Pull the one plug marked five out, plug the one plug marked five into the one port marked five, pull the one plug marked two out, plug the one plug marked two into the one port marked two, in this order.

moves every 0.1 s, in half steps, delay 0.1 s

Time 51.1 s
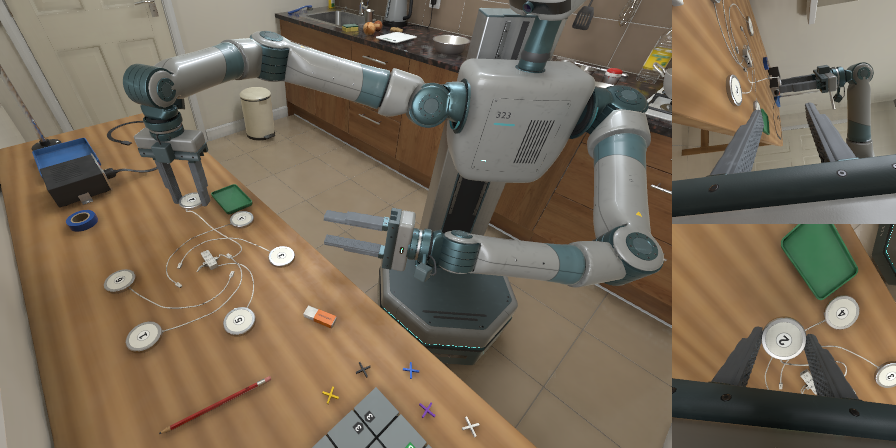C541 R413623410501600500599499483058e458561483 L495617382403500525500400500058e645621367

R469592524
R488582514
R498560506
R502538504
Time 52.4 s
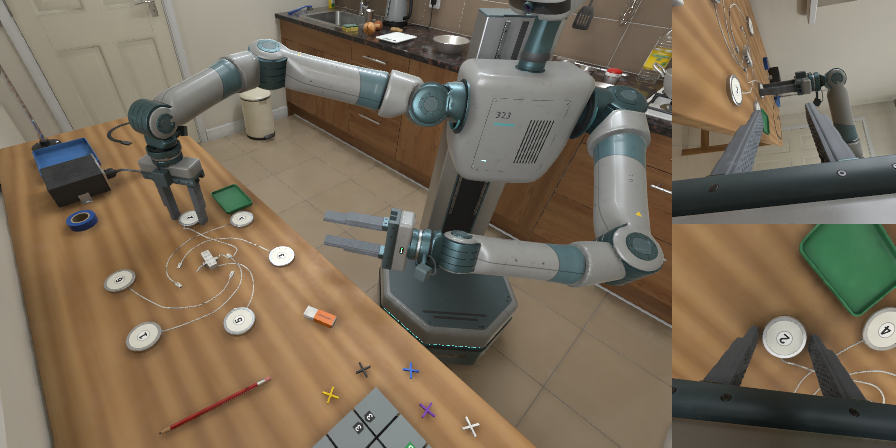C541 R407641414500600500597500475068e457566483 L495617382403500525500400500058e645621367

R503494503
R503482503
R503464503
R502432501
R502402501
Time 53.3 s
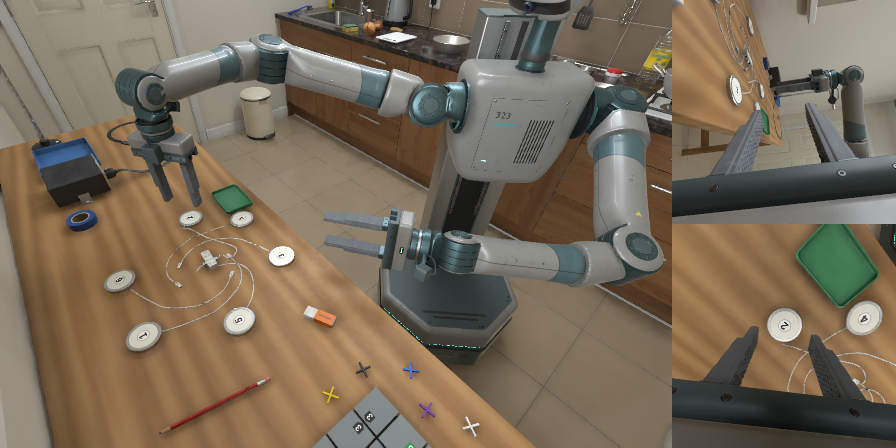C541 R407624414500600500597500475068e458562483 L495617382403500525500400500058e645621367

R503462503
R503480503
hold
hold
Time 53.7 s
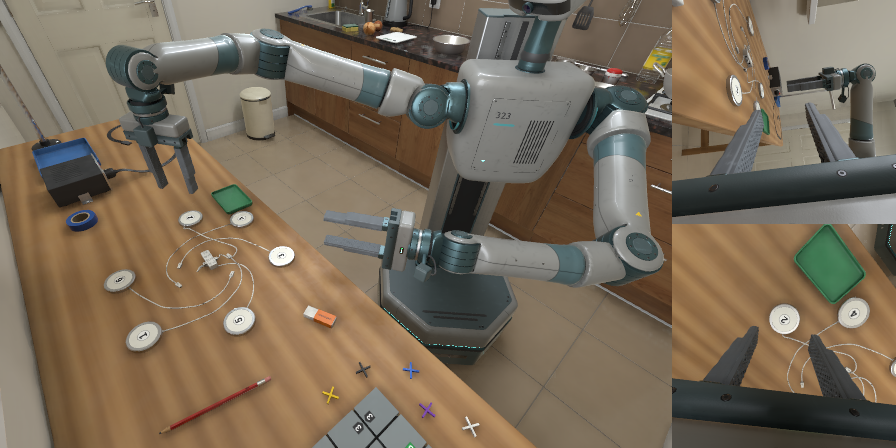C541 R407616414500600500597500475068e459559482 L495617382403500525500400500058e645621367

hold
hold
hold
hold
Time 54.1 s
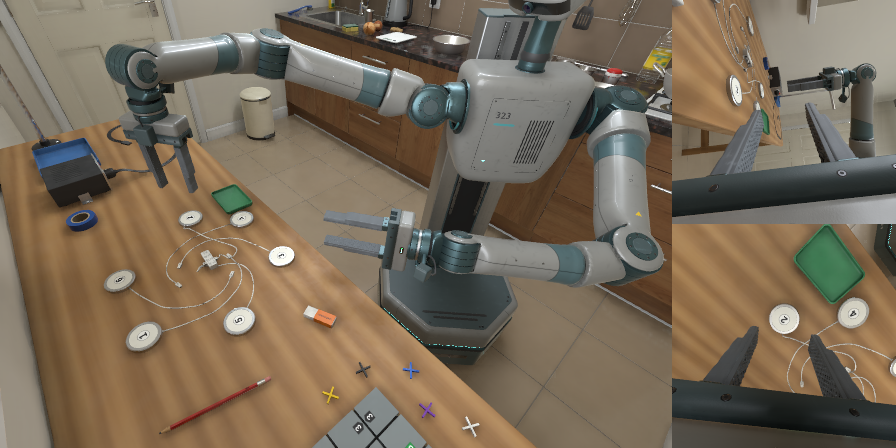C541 R407616414500600500597500475068e459559482 L495617382403500525500400500058e645621367

hold
hold
hold
hold
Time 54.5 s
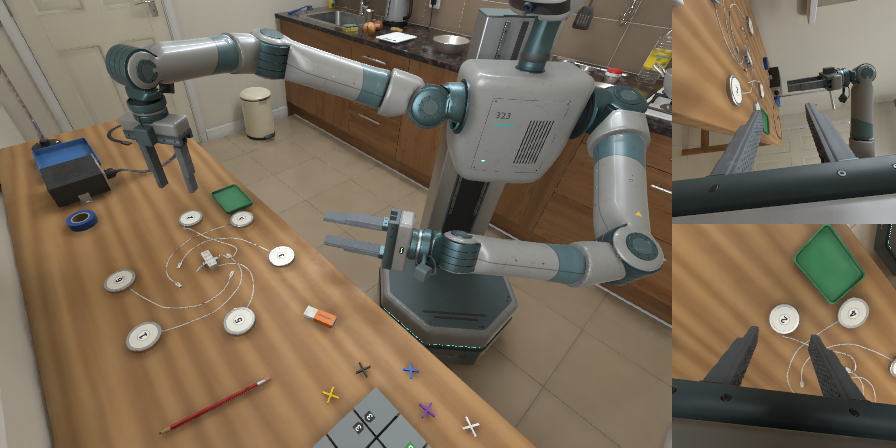C541 R407616414500600500597500475068e459559482 L495617382403500525500400500058e645621367

done
